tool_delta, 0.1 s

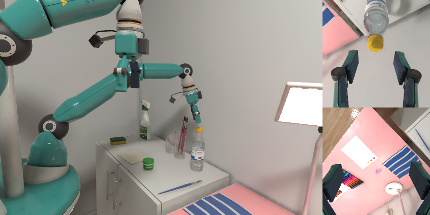R -81 55 523, 0 100 0, 18 0 98, 96. L 181 226 954, 31 95 0, -1 0 100, 55. Camera 488, 1 18 98, 100 -4 0

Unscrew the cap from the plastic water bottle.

R500500500 L501500509500500500492
